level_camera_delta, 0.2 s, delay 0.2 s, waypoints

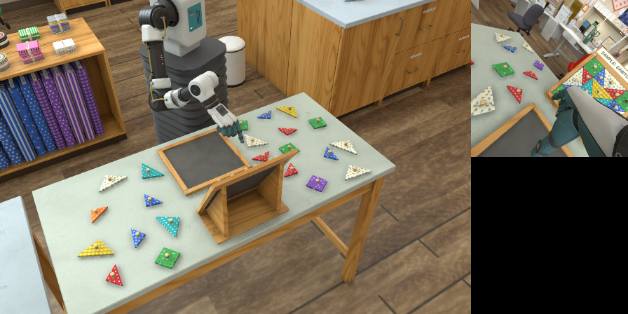R -45 1043 1257, 6 100 -3, 78 -7 -62, 72, tips 15 -12 123, 15 105 124, 6 44 74, -10 40 66, -21 39 60. Base. Camera 1182, -2 68 74, 100 2 0

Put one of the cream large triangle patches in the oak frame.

R522506517500496502499t500500500i500500501m500500500r500500500l500500500
